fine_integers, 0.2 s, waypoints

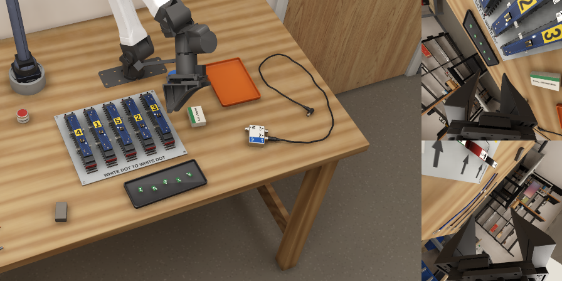R 297 -360 127, 74 47 -49, -6 76 64, 75. L 323 311 120, 68 -20 -71, -46 65 -61, 46. Camera 1419 -242 1541, -53 33 -78, 42 90 10
29670,-36049,12687,2838,21749,8274,7500,32293,31077,11998,-9263,22761,-6265,4603

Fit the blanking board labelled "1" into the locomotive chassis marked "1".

29668,-36050,12686,2838,21750,8274,7500,36257,30136,10953,-12291,23400,-7693,3303
